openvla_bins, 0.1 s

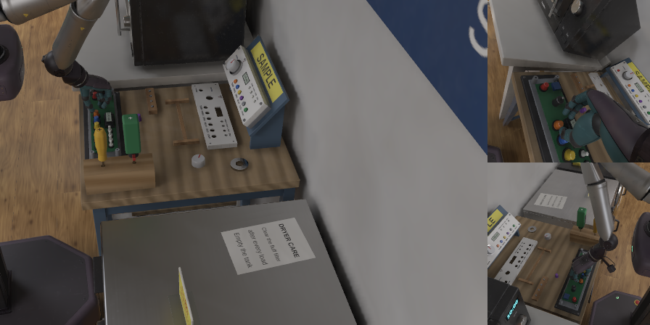R -455 -175 1926, -2 78 63, 64 -47 61, 22, tips 15 28 125, 24 65 125, 7 66 125, -10 41 65, -22 40 59. Base. Camera 1209, 5 -76 -65

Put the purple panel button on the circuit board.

138 126 129 127 137 136 65 128 128 128 128 128 128 128 128 128 128 128 128 129 127 129 128 128 128
